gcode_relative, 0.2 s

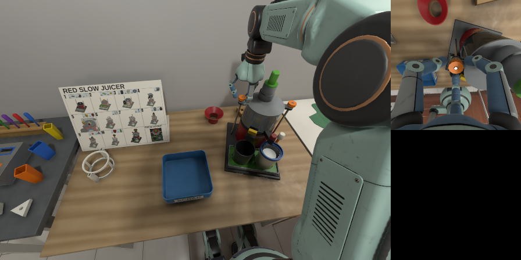R 507 -53 258, 0 0 -100, -57 -82 0, 39, tips 0 -28 146, 24 14 147, -24 14 147. Base. Head -8 51. Camera 56 199 644, 62 -9 -78, -14 -99 0

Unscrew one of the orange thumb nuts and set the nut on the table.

G91 G1 X0.0 Y0.0 Z0.0 A0.0 B0.0 C-23.9 S39.1
